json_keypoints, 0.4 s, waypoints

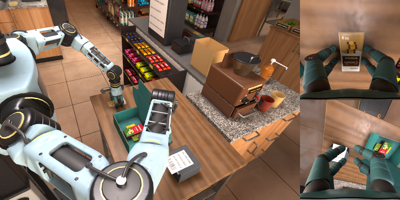R 408 -287 221, 0 0 -100, -21 98 0, 18, tips 19 -17 131, 19 17 131, -19 17 131, -19 -17 131. L 462 205 17, -1 0 -100, 10 99 -1, 64, tips 19 40 131, 19 -40 131, -19 -40 131, -19 40 131. Base. Camera 145 -584 792, 44 60 -66, 84 -54 6
{"right": {"points": [407.8, -287.1, 341.1, 411.6, -305.8, 221.1, 403.5, -268.6, 221.1], "thumb": [18.6, -17.4, 131.1], "index": [18.6, 16.9, 131.0], "middle": [-18.6, 16.9, 131.0], "ring": [-18.6, -16.8, 131.0]}, "left": {"points": [463.0, 205.9, 136.7, 466.6, 246.9, 16.5, 458.1, 163.8, 17.0], "thumb": [18.6, 40.0, 130.8], "index": [18.6, -39.7, 131.3], "middle": [-18.6, -39.6, 131.2], "ring": [-18.6, 40.0, 131.0]}, "base": [0.0, 0.0, 0.000]}

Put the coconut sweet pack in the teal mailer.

{"right": {"points": [408.0, -286.9, 341.1, 411.8, -305.6, 221.1, 403.6, -268.4, 221.1], "thumb": [18.6, -17.4, 130.6], "index": [18.6, 17.6, 130.5], "middle": [-18.6, 17.6, 130.5], "ring": [-18.6, -17.6, 130.5]}, "left": {"points": [463.0, 206.5, 136.6, 465.9, 239.4, 16.4, 459.1, 172.4, 16.7], "thumb": [18.6, 31.2, 131.0], "index": [18.6, -30.0, 131.0], "middle": [-18.6, -30.1, 130.9], "ring": [-18.6, 30.5, 130.7]}, "base": [0.1, 0.1, 0.000]}
